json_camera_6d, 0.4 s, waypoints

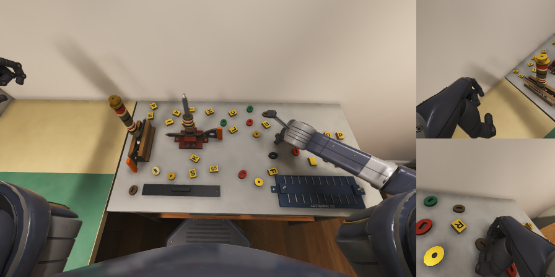R 304 -10 744, -12 39 91, 68 -63 36, 24, tips 17 20 107, 17 74 108, 6 44 74, -10 40 66, -21 39 60. L -492 -117 454, 9 51 86, -19 85 -49, 26, tips 16 -19 107, 16 -75 108, 6 -44 74, -10 -40 66, -21 -39 59. Base. Head 1 60. Camera 1414, 0 -50 -87
{"right": {"position": [0.304, -0.010, 0.744], "rotation": [-0.719, -0.669, 0.189, 0.684, -0.632, 0.364], "gripper": 0.024, "thumb": [0.017, 0.020, 0.107], "index": [0.017, 0.074, 0.108], "middle": [0.006, 0.044, 0.074], "ring": [-0.010, 0.040, 0.066], "little": [-0.021, 0.039, 0.060]}, "left": {"position": [-0.492, -0.117, 0.454], "rotation": [0.978, 0.121, -0.171, -0.191, 0.852, -0.488], "gripper": 0.026, "thumb": [0.016, -0.019, 0.107], "index": [0.016, -0.075, 0.108], "middle": [0.006, -0.044, 0.074], "ring": [-0.010, -0.040, 0.066], "little": [-0.021, -0.039, 0.059]}, "base": [0.000, 0.000, 0.000], "head": [0.016, 1.047]}

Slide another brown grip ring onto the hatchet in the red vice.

{"right": {"position": [0.302, -0.001, 0.762], "rotation": [-0.719, -0.669, 0.188, 0.684, -0.633, 0.364], "gripper": 0.024, "thumb": [0.017, 0.020, 0.106], "index": [0.017, 0.074, 0.108], "middle": [0.006, 0.044, 0.074], "ring": [-0.010, 0.040, 0.066], "little": [-0.021, 0.039, 0.060]}, "left": {"position": [-0.492, -0.117, 0.454], "rotation": [0.978, 0.121, -0.171, -0.191, 0.852, -0.488], "gripper": 0.025, "thumb": [0.016, -0.019, 0.108], "index": [0.017, -0.075, 0.108], "middle": [0.006, -0.044, 0.074], "ring": [-0.010, -0.040, 0.066], "little": [-0.021, -0.039, 0.059]}, "base": [0.000, 0.000, 0.000], "head": [0.016, 1.047]}
